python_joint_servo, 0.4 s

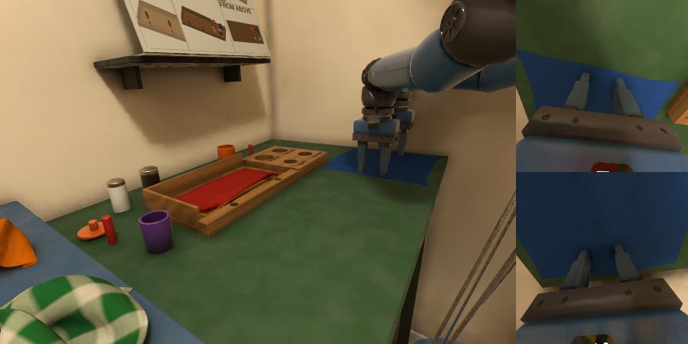R joints 26 -8 101 0 -92 64, 352 -347 13, 0 0 -100, 100 1 0, 43. L joints -54 19 67 0 -86 -35, 353 -162 13, 0 0 -100, 100 1 0, 42. Torso joints 741. Base. Camera 170 531 249, 59 -74 -33, -79 -61 -6
right.servo_j([0.451, -0.148, 1.757, 0.000, -1.607, 1.111])
right.gripper.move(0.043)
left.servo_j([-0.946, 0.332, 1.173, -0.001, -1.507, -0.619])
left.gripper.move(0.042)
torso.move(0.741)
base.move(0.000, 0.000, 0.000)

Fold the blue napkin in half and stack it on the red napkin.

right.servo_j([0.450, -0.147, 1.747, -0.002, -1.599, 1.112])
right.gripper.move(0.037)
left.servo_j([-0.946, 0.333, 1.162, -0.001, -1.497, -0.619])
left.gripper.move(0.036)
